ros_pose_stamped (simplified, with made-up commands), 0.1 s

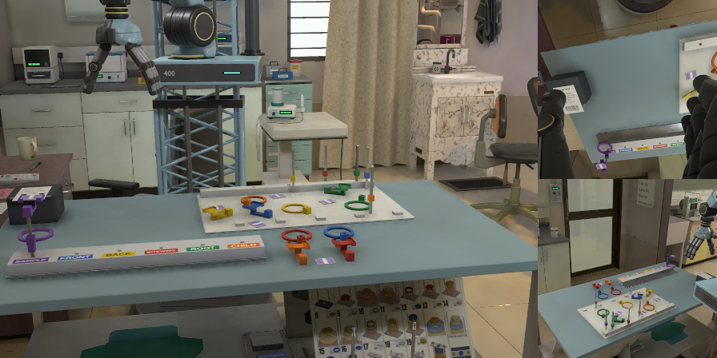R 539 -118 331, 0 0 -100, 3 100 0, 152, tips 0 -92 176, 30 90 178, 0 90 178, -30 90 178. Base. Camera 2164 317 524, -96 -3 -27, -2 100 -1
pose: {position: {x: 0.5390, y: -0.1181, z: 0.3307}, orientation: {x: 0.015, y: 1.000, z: -0.002, w: 0.002}}
gripper: {position: 0.1523}
thumb: {thumb_x: 0.0000, thumb_y: -0.0924, thumb_z: 0.1760}
index: {index_x: 0.0303, index_y: 0.0902, index_z: 0.1782}
middle: {middle_x: 0.0000, middle_y: 0.0902, middle_z: 0.1782}
ring: {ring_x: -0.0303, ring_y: 0.0902, ring_z: 0.1782}
base: {forward: 0.0000, left: 0.0000, turn_left: 0.000}

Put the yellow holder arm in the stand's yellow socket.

pose: {position: {x: 0.5286, y: -0.0596, z: 0.3506}, orientation: {x: 0.024, y: 1.000, z: -0.002, w: 0.002}}
thumb: {thumb_x: 0.0000, thumb_y: -0.0923, thumb_z: 0.1761}
index: {index_x: 0.0303, index_y: 0.0901, index_z: 0.1782}
